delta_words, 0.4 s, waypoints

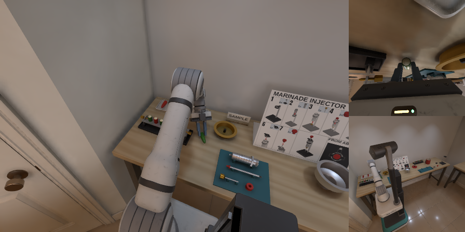R 155 669 572, 10 75 -66, 99 0 15, 23. Base. Head -67 43. Camera 693, 0 68 73, 100 0 0

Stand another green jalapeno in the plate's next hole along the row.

R left 5 up 28 near 3 tipaway 1 ccw 1 tipleft 1 close 2 B500500500
